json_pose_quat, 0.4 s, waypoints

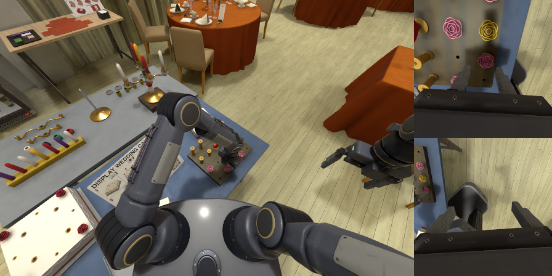R 198 -438 381, 0 0 -100, -57 -82 0, 110. L 377 -123 70, 0 0 -100, -72 -69 0, 49. Base. Head -1 56. Camera 43 -4 829, 56 -1 -83, -3 -100 0
{"right": {"position": [0.198, -0.438, 0.381], "rotation": [0.000, -0.954, 0.299, 0.000], "gripper": 0.110}, "left": {"position": [0.377, -0.123, 0.070], "rotation": [0.002, -0.919, 0.393, 0.002], "gripper": 0.049}, "base": [0.000, 0.000, 0.000], "head": [-0.026, 0.977]}

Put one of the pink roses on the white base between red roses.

{"right": {"position": [0.199, -0.438, 0.380], "rotation": [-0.001, -0.955, 0.297, -0.002]}, "left": {"position": [0.375, -0.130, 0.065], "rotation": [0.000, -0.920, 0.392, 0.001]}}
